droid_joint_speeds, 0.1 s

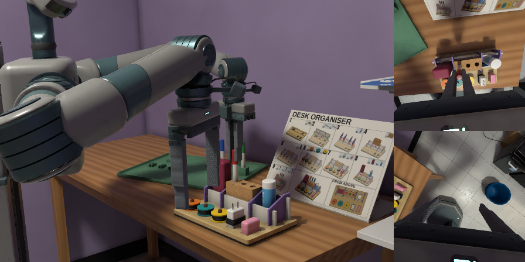R joints 88 93 -67 132 -76 105 -100, 349 -481 971, 0 0 -100, -63 -78 0, 128. L joints 101 16 -99 99 99 -83 108, 571 3 901, 0 1 -100, 45 -89 -1, 15. Torso joints 610. Base. Camera 158 -1353 1269, 21 96 -20, 97 -22 -4

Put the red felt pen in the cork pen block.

[0.00, 0.00, 0.00, 0.00, 0.00, 0.00, 0.00, 0.00, -0.03, 0.00, -0.01, 0.00, -0.03, 0.02, 0.01, 0.94, 0.000, 0.000, 0.000, 0.00]
